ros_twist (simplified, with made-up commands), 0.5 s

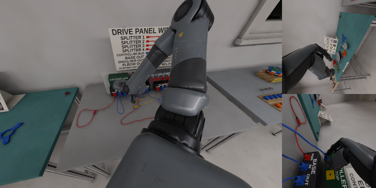R 490 -458 154, 58 -50 -64, 80 49 34, 2, tips 16 34 124, 25 60 125, 6 45 63, -14 43 57. L 517 391 286, 66 41 -64, -64 75 -19, 15, tips 17 -24 123, 25 -69 125, 6 -44 75, -13 -40 66. Base. Head -62 44. Camera 89 -72 597, 34 -63 -70, -88 -47 0

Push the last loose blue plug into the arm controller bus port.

right_twist: {linear: {x: 0.017, y: -0.007, z: 0.012}, angular: {x: -0.14, y: 0.12, z: 0.00}}
right_gripper: {position: 0.000}
right_thumb: {thumb_x: -0.002, thumb_y: 0.000, thumb_z: -0.001}
right_index: {index_x: 0.000, index_y: 0.000, index_z: 0.000}
right_middle: {middle_x: 0.000, middle_y: 0.000, middle_z: 0.000}
right_ring: {ring_x: 0.000, ring_y: 0.000, ring_z: 0.000}
left_twist: {linear: {x: 0.000, y: 0.000, z: 0.000}, angular: {x: 0.00, y: 0.00, z: 0.00}}
left_gripper: {position: 0.015}
left_thumb: {thumb_x: 0.000, thumb_y: 0.000, thumb_z: 0.000}
left_index: {index_x: 0.000, index_y: 0.000, index_z: 0.000}
left_middle: {middle_x: 0.000, middle_y: 0.000, middle_z: 0.000}
left_ring: {ring_x: 0.000, ring_y: 0.000, ring_z: 0.000}
cmd_vel: {linear: {x: 0.000, y: 0.000}, angular: {z: 0.000}}
head: {pan: 0.00, tilt: 0.00}
